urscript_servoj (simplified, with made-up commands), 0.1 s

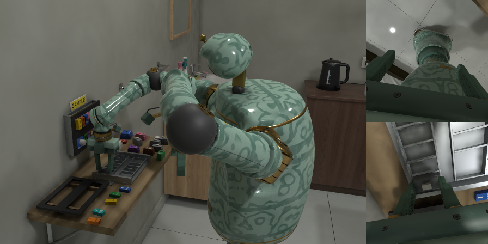R joints 110 52 -117 99 117 -83 3, 503 -297 894, 1 1 -100, -91 40 0, 41. L joints 133 38 -87 136 -87 105 -115, 279 122 1112, 0 0 -100, 0 -100 0, 110. Torso joints 291. Base. Camera 409 1041 1567, -14 -93 -35, -99 15 2
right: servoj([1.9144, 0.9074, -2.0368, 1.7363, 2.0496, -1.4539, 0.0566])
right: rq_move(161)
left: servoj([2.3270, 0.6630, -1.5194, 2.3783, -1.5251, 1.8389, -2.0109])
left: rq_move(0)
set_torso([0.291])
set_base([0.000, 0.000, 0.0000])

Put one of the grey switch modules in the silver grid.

right: servoj([1.9138, 0.9078, -2.0372, 1.7384, 2.0484, -1.4532, 0.0582])
right: rq_move(137)
set_base([0.000, 0.000, -0.0001])
